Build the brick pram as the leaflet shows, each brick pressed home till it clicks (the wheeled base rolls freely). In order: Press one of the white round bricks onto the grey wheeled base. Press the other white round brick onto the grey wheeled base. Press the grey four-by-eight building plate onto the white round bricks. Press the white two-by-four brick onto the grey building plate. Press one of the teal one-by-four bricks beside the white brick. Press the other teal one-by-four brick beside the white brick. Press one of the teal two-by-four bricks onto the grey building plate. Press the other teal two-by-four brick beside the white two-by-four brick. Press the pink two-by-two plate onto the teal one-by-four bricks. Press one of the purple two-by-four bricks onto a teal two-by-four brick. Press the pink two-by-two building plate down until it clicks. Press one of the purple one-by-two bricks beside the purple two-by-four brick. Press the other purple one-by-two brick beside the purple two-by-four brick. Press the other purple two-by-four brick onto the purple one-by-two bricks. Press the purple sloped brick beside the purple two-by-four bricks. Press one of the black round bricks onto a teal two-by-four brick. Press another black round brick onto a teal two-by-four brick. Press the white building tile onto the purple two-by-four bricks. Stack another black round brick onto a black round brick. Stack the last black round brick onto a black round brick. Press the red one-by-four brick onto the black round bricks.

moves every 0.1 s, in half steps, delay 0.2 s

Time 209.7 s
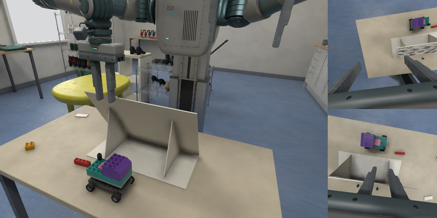C525 R457562395500600499407500538035e396484453 L546515367500600500408500539128e627462390

R555478636502498499500e486478521
R555510636502498499500
R554540629
R548572617502498499500
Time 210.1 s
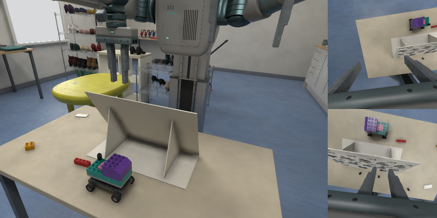C525 R465554415500600499407500537035e393476458 L546515367500600500408500539128e627462390

R543598602
R534618584502496499500
R528628569
R522636556
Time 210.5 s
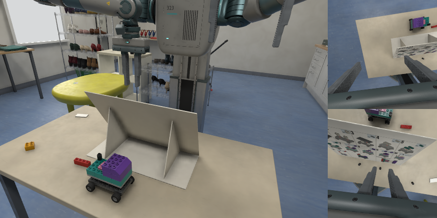C525 R473565432500600499407500536035e393481457 L546515367500600500408500539128e627462390

R520640548e514606488
R518642545500498500500e515612495
R517642543e519608497
R517642543e519614506
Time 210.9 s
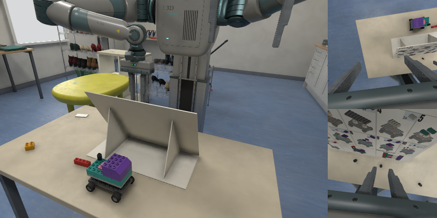C525 R476587441500600500406500535035e395497454 L546515367500600500408500539128e627462390

R516640541500498500500
R513630534
R508614525
R504578516
